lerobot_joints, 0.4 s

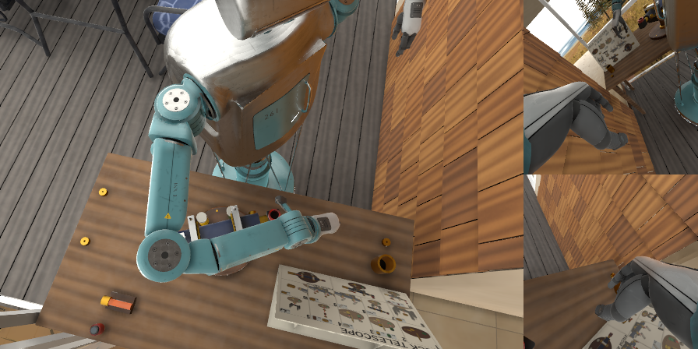R joints 93 49 -109 117 74 -36 11, 416 -115 207, -1 0 -100, 47 88 0, 25, tips 15 19 124, 15 75 125, 6 44 74. L joints 67 141 -84 129 138 -50 -73, 172 460 305, 0 0 -100, -77 64 0, 33, tips 15 -14 124, 15 -80 125, 6 -44 74. Torso joints 401. Base. Camera 424 -368 1122, -24 25 -94, 67 74 2
{"right_j1.pos": 93.3, "right_j2.pos": 49.2, "right_j3.pos": -109.4, "right_j4.pos": 116.6, "right_j5.pos": 74.3, "right_j6.pos": -36.1, "right_j7.pos": 10.8, "right_grip.pos": 26, "right_thumb_x.pos": 15.3, "right_thumb_y.pos": 19.0, "right_thumb_z.pos": 124.3, "right_index_x.pos": 15.1, "right_index_y.pos": 74.7, "right_index_z.pos": 125.4, "right_middle_x.pos": 6.2, "right_middle_y.pos": 43.7, "right_middle_z.pos": 74.1, "left_j1.pos": 66.6, "left_j2.pos": 140.5, "left_j3.pos": -84.4, "left_j4.pos": 128.8, "left_j5.pos": 137.6, "left_j6.pos": -49.9, "left_j7.pos": -72.9, "left_grip.pos": 35, "left_thumb_x.pos": 15.2, "left_thumb_y.pos": -13.7, "left_thumb_z.pos": 124.0, "left_index_x.pos": 15.5, "left_index_y.pos": -80.1, "left_index_z.pos": 125.4, "left_middle_x.pos": 6.4, "left_middle_y.pos": -43.8, "left_middle_z.pos": 74.3, "t1.pos": 400.6, "forward.pos": 0.0, "left.pos": 0.0, "turn_left.pos": 0.0}

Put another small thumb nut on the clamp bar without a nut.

{"right_j1.pos": 86.0, "right_j2.pos": 30.6, "right_j3.pos": -110.5, "right_j4.pos": 95.9, "right_j5.pos": 73.8, "right_j6.pos": -30.0, "right_j7.pos": 9.3, "right_grip.pos": 26, "right_thumb_x.pos": 14.9, "right_thumb_y.pos": 19.1, "right_thumb_z.pos": 124.3, "right_index_x.pos": 15.0, "right_index_y.pos": 74.7, "right_index_z.pos": 125.4, "right_middle_x.pos": 6.2, "right_middle_y.pos": 43.7, "right_middle_z.pos": 74.2, "left_j1.pos": 66.6, "left_j2.pos": 140.6, "left_j3.pos": -84.4, "left_j4.pos": 128.8, "left_j5.pos": 137.7, "left_j6.pos": -50.0, "left_j7.pos": -72.9, "left_grip.pos": 35, "left_thumb_x.pos": 15.4, "left_thumb_y.pos": -13.7, "left_thumb_z.pos": 124.0, "left_index_x.pos": 15.6, "left_index_y.pos": -79.9, "left_index_z.pos": 125.4, "left_middle_x.pos": 6.5, "left_middle_y.pos": -43.8, "left_middle_z.pos": 74.4, "t1.pos": 400.2, "forward.pos": 0.0, "left.pos": 0.0, "turn_left.pos": 0.0}
